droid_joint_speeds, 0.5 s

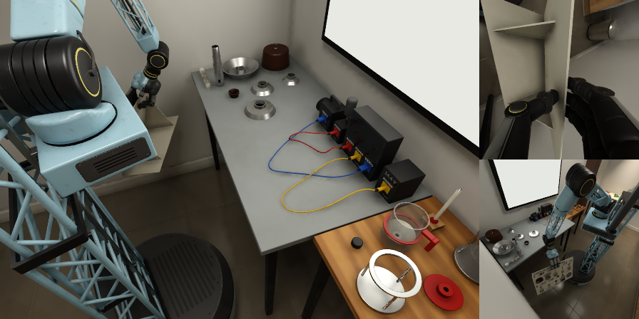R joints -67 59 -14 113 -92 -47 12, 254 555 868, -46 35 -82, -66 48 58, 0, tips 0 -11 175, 30 9 178, 0 9 178, -30 10 178. Torso joints 676. Base. Camera 119 -599 1562, 33 61 -72, 84 -54 -6

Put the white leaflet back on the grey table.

[-0.10, -0.44, -0.14, 0.16, -0.33, -0.09, 0.36, 1.00, 0.000, 0.000, 0.000, 0.000, 0.000, 0.000, 0.000, 0.000, 0.000, 0.000, 0.000, 0.000, 0.000, 0.000, 0.000, 0.000]
